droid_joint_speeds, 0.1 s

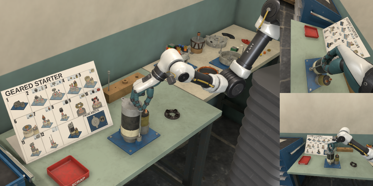R joints 20 6 101 -8 -86 21, 523 -301 207, 1 1 -100, 92 -39 0, 3, tips 14 38 124, 24 55 126, 6 57 125, -10 42 59, -22 41 54. Torso joints 449. Base. Camera 1197 760 1107, -44 -71 -56, -86 50 5

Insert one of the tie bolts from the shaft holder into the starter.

[0.34, -0.40, -0.69, -1.27, -0.39, 1.66, 1.00, 0.000, 0.000, 0.000, -0.002, -0.007, -0.009, 0.000, 0.000, 0.000, 0.000, 0.000, 0.000, 0.000, 0.000, 0.000, 0.000, 0.000, 0.000, 0.00]
